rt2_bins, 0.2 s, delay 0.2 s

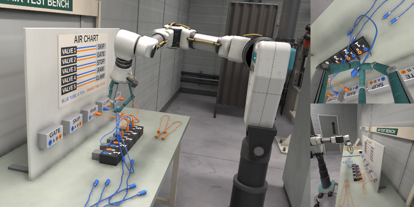R 549 -41 261, 21 -27 -94, 89 44 7, 2, tips 0 -11 199, 0 1 199, -8 4 198. Base. Camera 153 1034 607, 21 -94 -26, -97 -23 7

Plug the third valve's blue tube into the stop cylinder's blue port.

0 145 103 151 125 130 141 254 128 128 128 128 128 128 128 128 128 128 128 128
